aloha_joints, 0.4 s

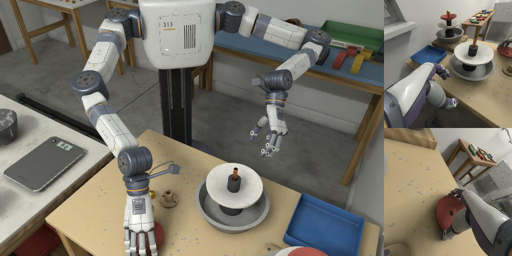R joints 73 21 -82 48 57 -52 40, 768 -195 12, -5 4 -100, 100 -8 -5, 96, tips 1 -2 124, 29 113 117, 3 118 116, -20 114 114, -32 125 84. L joints 68 60 -76 113 51 -50 82, 579 182 116, 8 -49 -87, -98 -18 1, 60, tips 15 -9 125, 24 -84 125, 6 -84 125, -10 -40 66, -22 -39 60. Torso joints 635. Base. Camera 1250 -162 782, -76 14 -63, 18 98 0
[1.182, 1.050, -1.333, 1.973, 0.897, -0.871, 1.433, 0.62, 0.015, -0.009, 0.125, 0.024, -0.084, 0.125, 0.006, -0.084, 0.125, -0.010, -0.040, 0.066, -0.022, -0.039, 0.060, 1.282, 0.373, -1.431, 0.834, 1.002, -0.908, 0.699, 1.00, 0.001, -0.002, 0.124, 0.029, 0.113, 0.117, 0.003, 0.118, 0.116, -0.020, 0.114, 0.114, -0.032, 0.125, 0.084, 0.635, 0.000, 0.000, 0.000]

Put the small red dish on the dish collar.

[1.182, 1.051, -1.332, 1.974, 0.897, -0.870, 1.434, 0.62, 0.015, -0.010, 0.125, 0.024, -0.084, 0.125, 0.006, -0.084, 0.125, -0.010, -0.040, 0.066, -0.021, -0.039, 0.060, 1.298, 0.383, -1.426, 0.864, 1.000, -0.934, 0.710, 0.91, 0.001, 0.020, 0.126, 0.028, 0.105, 0.119, 0.003, 0.110, 0.118, -0.020, 0.106, 0.116, -0.031, 0.125, 0.083, 0.635, 0.000, 0.000, 0.000]
